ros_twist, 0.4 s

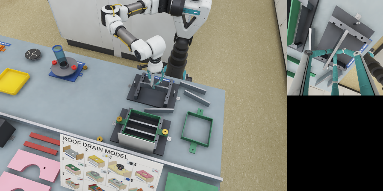R 571 -99 951, 1 8 -100, -100 2 0, 3, tips 0 -14 198, 5 2 197, -4 2 197. Base. Camera 1268 -13 1861, -55 -11 -83, -27 96 5

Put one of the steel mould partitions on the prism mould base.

twist: {linear: {x: -0.009, y: -0.001, z: -0.031}, angular: {x: 0.24, y: 0.06, z: -0.04}}
gripper: {position: 0.030}
thumb: {thumb_x: 0.000, thumb_y: 0.000, thumb_z: 0.000}
index: {index_x: 0.000, index_y: 0.000, index_z: 0.000}
middle: {middle_x: 0.000, middle_y: 0.000, middle_z: 0.000}
cmd_vel: {linear: {x: 0.000, y: 0.000}, angular: {z: 0.001}}
